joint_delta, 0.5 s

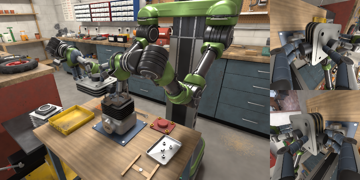R joints 12 52 81 94 -103 132, 667 -143 310, 0 69 -72, 0 -72 -69, 43, tips 0 -26 144, 12 34 146, -12 34 146. L joints -4 50 85 82 -92 135, 665 -26 311, -1 -68 -73, 0 -73 68, 54, tips 0 29 145, 12 -43 147, -12 -42 147. Torso joints 444. Base. Camera 1027 395 549, -70 -56 -44, -61 79 -4

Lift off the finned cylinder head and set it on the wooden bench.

R480528325439507342485t500507499i500486497m500487497 L510527323494512347485t500499500i500509499m500509499 B500500500
